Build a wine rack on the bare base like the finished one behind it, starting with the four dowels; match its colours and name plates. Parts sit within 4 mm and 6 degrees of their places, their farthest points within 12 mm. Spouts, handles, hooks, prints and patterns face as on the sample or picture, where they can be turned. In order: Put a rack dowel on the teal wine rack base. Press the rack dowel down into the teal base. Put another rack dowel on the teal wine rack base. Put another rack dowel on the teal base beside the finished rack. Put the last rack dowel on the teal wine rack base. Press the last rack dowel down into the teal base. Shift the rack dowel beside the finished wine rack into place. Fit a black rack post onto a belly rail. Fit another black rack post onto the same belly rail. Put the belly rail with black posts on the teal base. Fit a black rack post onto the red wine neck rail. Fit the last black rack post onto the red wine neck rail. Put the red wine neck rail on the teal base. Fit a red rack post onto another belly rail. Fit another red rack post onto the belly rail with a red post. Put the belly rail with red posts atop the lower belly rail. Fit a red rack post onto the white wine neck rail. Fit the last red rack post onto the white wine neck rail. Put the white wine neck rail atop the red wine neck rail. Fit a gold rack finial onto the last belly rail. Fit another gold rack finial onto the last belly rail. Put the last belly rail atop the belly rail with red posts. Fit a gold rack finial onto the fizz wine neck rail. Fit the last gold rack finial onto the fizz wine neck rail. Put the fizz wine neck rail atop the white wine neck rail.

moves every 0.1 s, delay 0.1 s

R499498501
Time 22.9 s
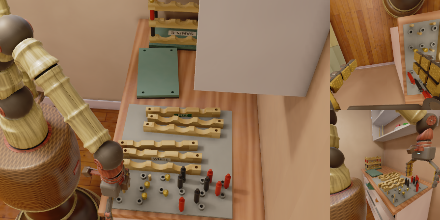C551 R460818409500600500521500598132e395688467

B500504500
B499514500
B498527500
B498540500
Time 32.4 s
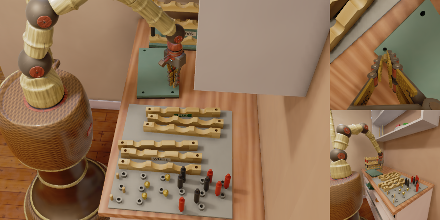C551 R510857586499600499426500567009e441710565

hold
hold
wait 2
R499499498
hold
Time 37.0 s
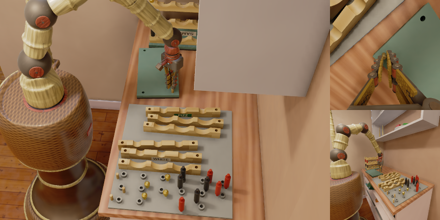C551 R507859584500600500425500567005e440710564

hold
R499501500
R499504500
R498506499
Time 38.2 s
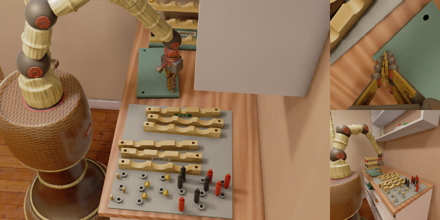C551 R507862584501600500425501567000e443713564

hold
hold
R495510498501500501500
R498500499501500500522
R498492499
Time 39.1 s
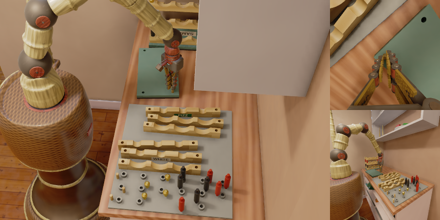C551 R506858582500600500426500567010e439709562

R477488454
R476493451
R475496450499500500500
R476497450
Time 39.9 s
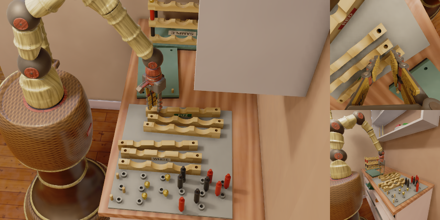C551 R487852543501600501426500567028e424698543

R475500450
R475500449
R475500449
R475499449
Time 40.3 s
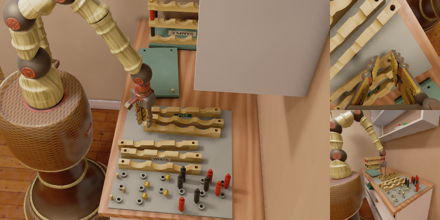C551 R477852522501600501426500567028e418696533

R475499449
R475500450
R476500450498500501500
R476501449
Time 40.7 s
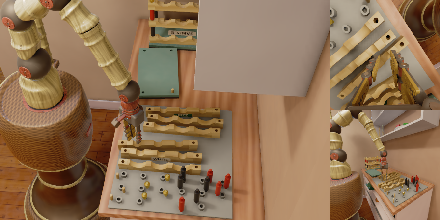C551 R466852501501600501425500567028e413695524

R476502450
R476503452
R478505457
R484506468
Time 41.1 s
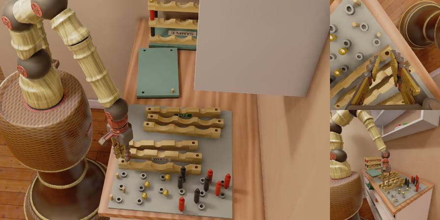C551 R456853480501600501425500567028e410696514

R491507480
R496504491
hold
hold
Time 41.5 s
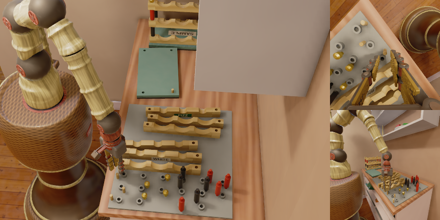C551 R452856470500600500425500567028e410699508

hold
hold
hold
hold
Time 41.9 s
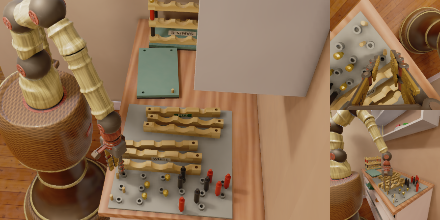C551 R452856470500600500425500567028e410698509

hold
R500498502
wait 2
R499499500
R498502500
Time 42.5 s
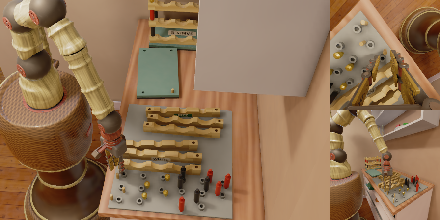C551 R452856470500600500425500567028e410698509

R497506499
R497511498
R497515498
R497516499
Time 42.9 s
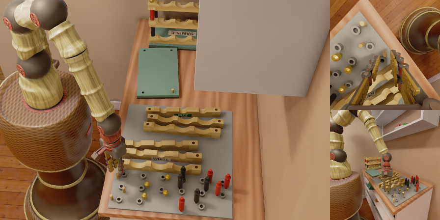C551 R451859470500600500425500567028e411700507

R498513500
R499507501
R499502501
hold
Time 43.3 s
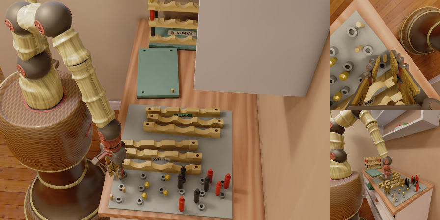C551 R451865469500600500425500567028e414704504

hold
R500498501500500500472
hold
R499499501
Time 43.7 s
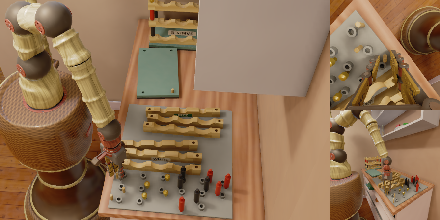C551 R451865469500600500425500567028e414704504

R499499501
hold
hold
hold
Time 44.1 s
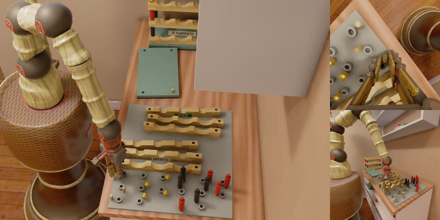C551 R451866469500600500425500567015e414704504

hold
hold
hold
hold
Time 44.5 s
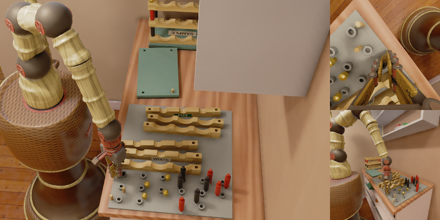C551 R451866469500600500425500567009e414704504

hold
R499490501
R499481501
R500475503
R500474508
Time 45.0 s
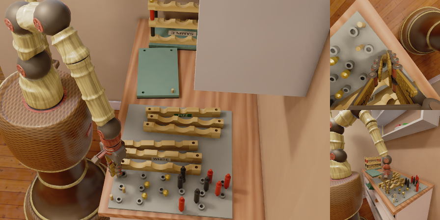C551 R451862469500600499425501567009e412702506

R504472522
R507473537
R509479548
R510487553
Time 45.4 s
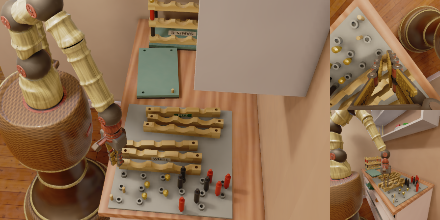C551 R453851478500600499426501567009e407695515

R511493555
R511497555
R510501555
R510502556
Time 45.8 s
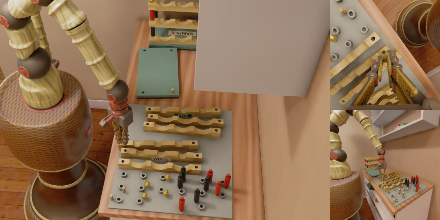C551 R458848500500600498426501567009e406691527

R510503556
R510503555
R511503555502500499500
R511503555
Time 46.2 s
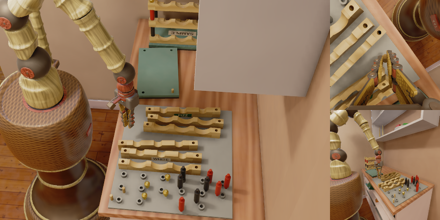C551 R462849523499600498426501567009e408691536

R511503555
R510503555
R510503555
R511503555
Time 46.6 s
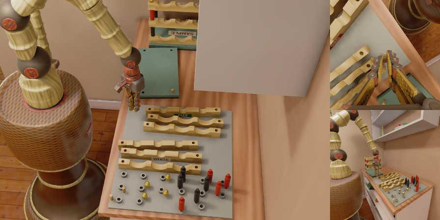C551 R467851547500600498426501567009e412692545

R511504554502500500500
R511504554
R510506552
R508508547
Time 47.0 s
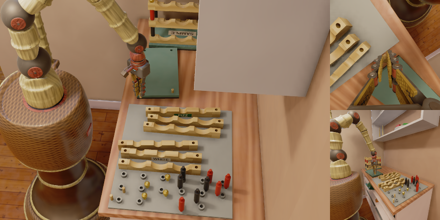C551 R472853570500600498426501567009e417695555

R506509534
R504508521
R501504509
R499501502
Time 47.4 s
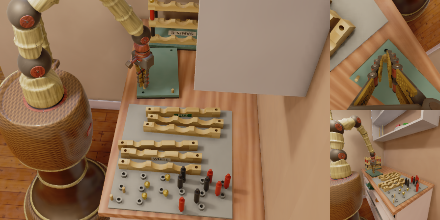C551 R475857585500600499426501567009e422699563

hold
hold
hold
hold
hold
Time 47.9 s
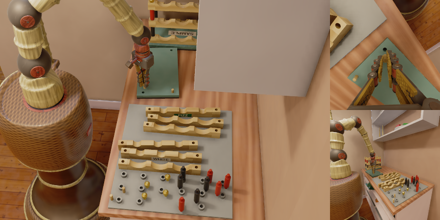C551 R475857586500600499426500567009e422700564

R499498498
hold
hold
hold
R497502498
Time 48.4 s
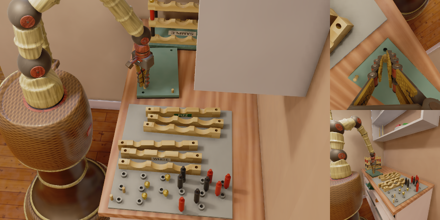C551 R476857585500600499426500567009e422700564

R495506495501500500500
R494508493501500501500
R494506494501500501500
R496505496
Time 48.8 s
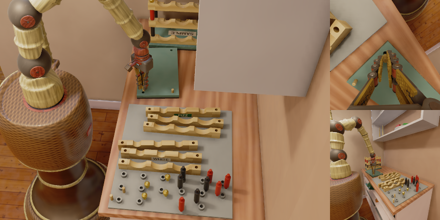C551 R474860584499600500426499567009e424701563

R498503498
R498503499
R498503500
R498504499
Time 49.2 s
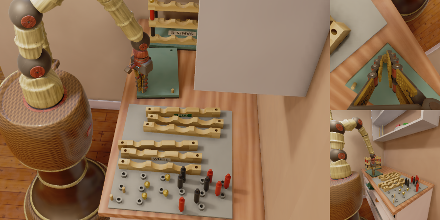C551 R473862583499600500425499567009e425702563

R497506499
R496509498
R496511498500500501500
R495513498
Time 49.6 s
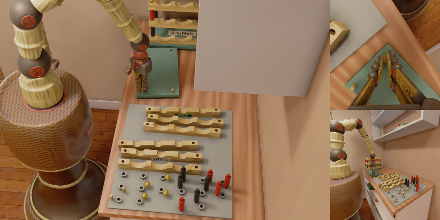C551 R473863583500600501425499567009e425703564

R495515498
hold
hold
R495512498
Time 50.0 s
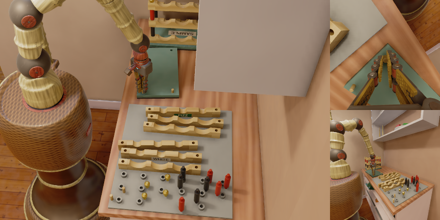C551 R473864583499600501426499567009e427704564

hold
hold
R495514498
R495517498
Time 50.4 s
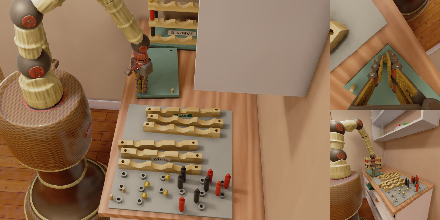C551 R473865583499600501426499567009e427704564

hold
hold
R497506498
R498500499500500500512
R499499499
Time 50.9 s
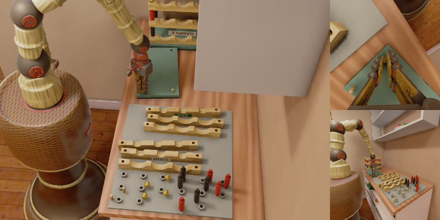C551 R473866583499600501426499567009e428704564

hold
hold
hold
hold
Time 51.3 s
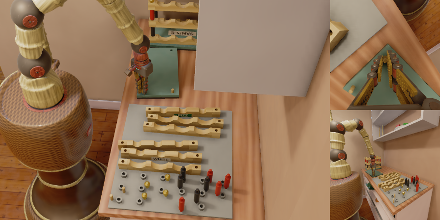C551 R473866583499600501426499567013e427704564

R499496500500500500508
R499490500
R499484498
R498480492501500499500
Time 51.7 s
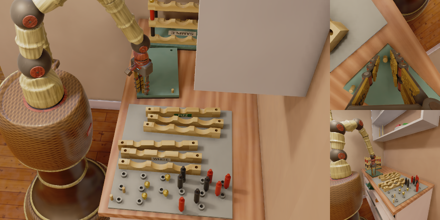C551 R473864583499600501426499567028e426703564

R497479483
R495480468501500499500
R494484456501500499500
R493489449501500498500
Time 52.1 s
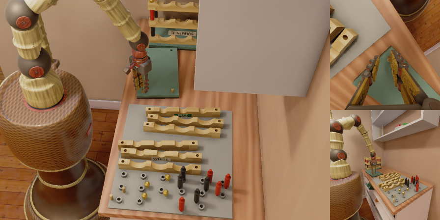C551 R473856576500600502425499567028e420698558

R493492447501500498500
R493495446501500498500e489498475
R493497446501500498500
R493498445
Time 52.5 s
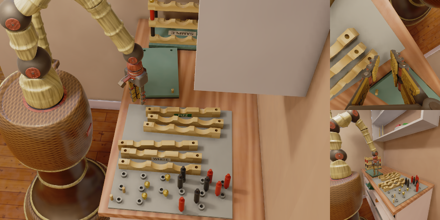C551 R470853554503600505425499567028e413694546

R493498445500500499500
R493499445501500499500
R493499445501500498500
R493499445500500498500
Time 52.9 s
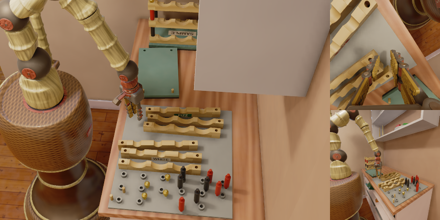C551 R468852532505600508425498566028e410694536

R493499446500500498500
R493498446
R493499445500501499500
R494499445500501498500
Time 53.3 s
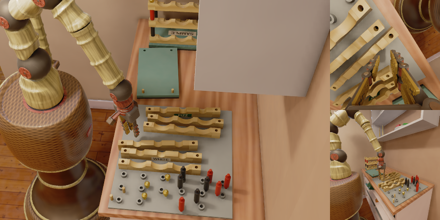C551 R465852509508599511425499566028e408696526

R493500446501500498500
R493499446
R493499446500500499500
R493500446500500499500
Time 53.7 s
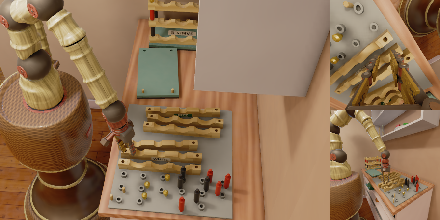C551 R462852486511599513425499567028e407698515

R493501447501500498500
R494503449
R495504454
R496505467
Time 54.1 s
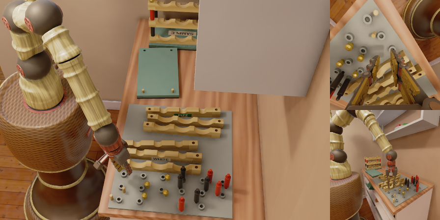C551 R460853464514598515425500567028e407703503

R497506480
R498504493
R499500499
hold
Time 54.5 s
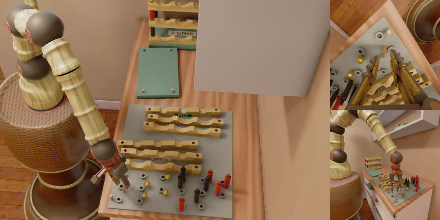C551 R458856453513598515425500567028e408707496

hold
hold
hold
hold
R500498502
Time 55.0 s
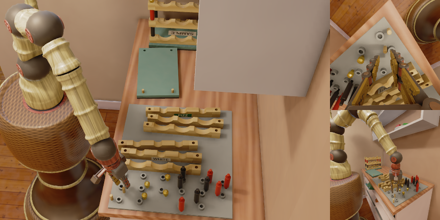C551 R458856453513598515425500567028e408706496

hold
hold
hold
R498504500
R497509499
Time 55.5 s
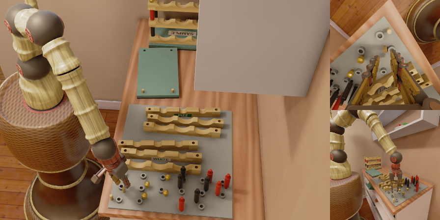C551 R459855454513598515425500567028e409706497

R497514499
R498516500
R498515501
R499510501
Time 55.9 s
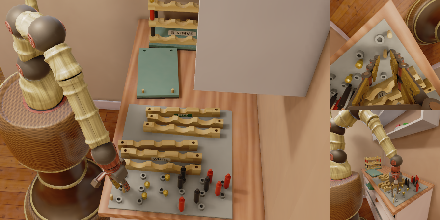C551 R458861453513598515425500566028e410710493

R499504501
hold
hold
R499498501500500500472
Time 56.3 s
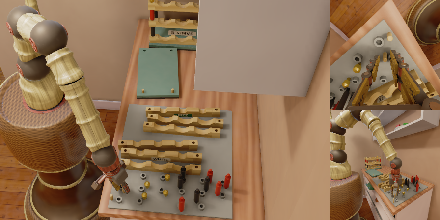C551 R458865453513598515425500567028e411712492

hold
hold
hold
hold
hold
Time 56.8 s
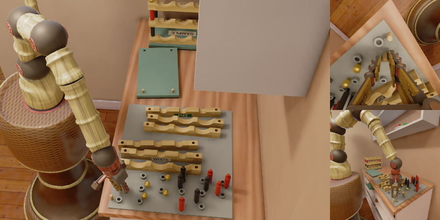C551 R458865453513598515425500567016e411712492

hold
hold
hold
hold
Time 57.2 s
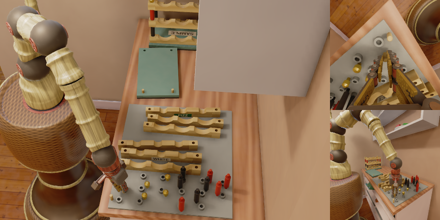C551 R458865453513598515425500567010e411712492

R499490501
R500481501
R500475503
R500474509500498500500
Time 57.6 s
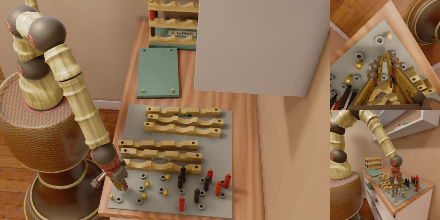C551 R458860453513598514425500567010e410710494

R504472522500497500500
R508471535500496500500
R511477547501495500500
R512485552501495500500
